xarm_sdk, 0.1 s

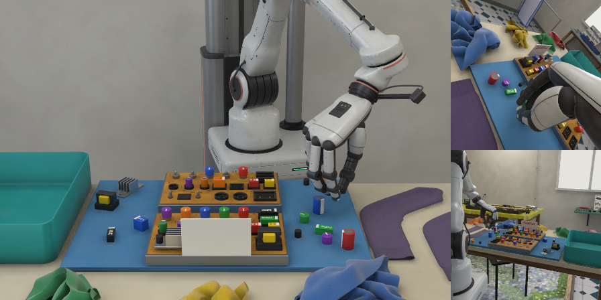R 645 43 89, 0 0 -100, 38 -92 0, 6, tips 21 52 176, 34 79 178, 9 79 178, -14 57 89, -30 56 80. Base. Camera 1850 -421 684, -91 17 -37, 19 98 -1
arm.set_servo_cartesian([644.8, 42.6, 88.9, 179.8, 0.0, 22.6])
arm.set_gripper_position(37)
arm.move_thumb(21.4, 51.7, 176.4)
arm.move_index(33.9, 79.3, 178.3)
arm.move_middle(9.1, 78.8, 177.8)
arm.move_ring(-13.6, 56.9, 89.3)
arm.move_little(-29.6, 56.1, 80.1)
base.move(0.0, 0.0, 0.0)

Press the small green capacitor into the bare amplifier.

arm.set_servo_cartesian([626.3, 11.1, 107.2, 180.2, -0.3, 35.4])
arm.set_gripper_position(0)
arm.move_thumb(22.1, 59.3, 174.5)
arm.move_index(32.8, 74.4, 177.1)
arm.move_middle(8.9, 75.4, 176.4)
arm.move_ring(-13.6, 57.4, 85.3)
arm.move_little(-29.0, 57.0, 77.7)
base.move(-0.1, 0.2, 0.0)
